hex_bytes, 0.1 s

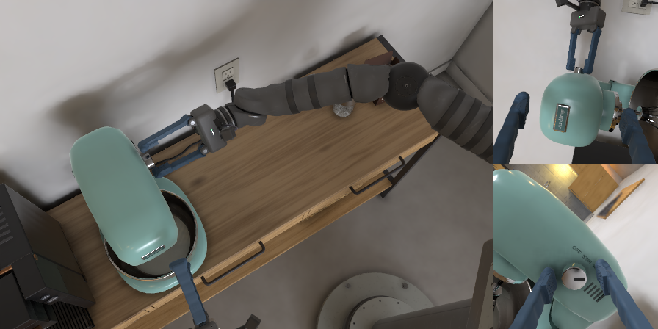R -198 888 384, -85 0 -52, -31 -80 51, 56. L -127 916 155, -40 -14 91, -7 99 12, 124. Camera 1255, 1 92 39, 100 -1 0

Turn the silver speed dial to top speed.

8047FD7B48008008008D4800800800800800800000
